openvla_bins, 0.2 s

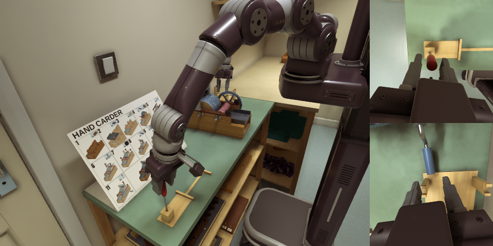R 231 -201 1288, -4 96 26, -88 -16 45, 42. L -61 174 590, -13 78 61, 68 -38 63, 36. Base. Camera 581, -7 -87 -48

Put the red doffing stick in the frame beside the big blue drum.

129 127 129 128 128 128 114 128 128 128 128 128 128 0 128 128 128
